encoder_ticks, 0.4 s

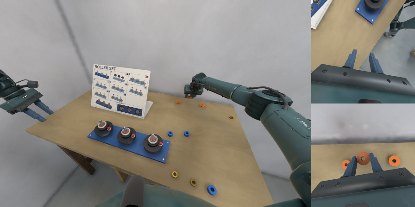R joints 81 36 -89 51 -110 57 37, 703 -360 63, 49 -12 -86, -26 -97 -1, 37. L joints 99 54 -105 50 -61 91 -100, 540 439 146, -3 -34 -94, -100 9 0, 38. Torso joints 329. Base. Camera 115 -14 490, 78 -12 -61, -16 -99 0
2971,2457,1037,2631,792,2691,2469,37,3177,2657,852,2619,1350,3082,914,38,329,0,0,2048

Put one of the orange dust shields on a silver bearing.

3033,2488,1022,2838,791,2765,2517,0,3177,2657,852,2619,1350,3082,914,38,329,0,0,2048
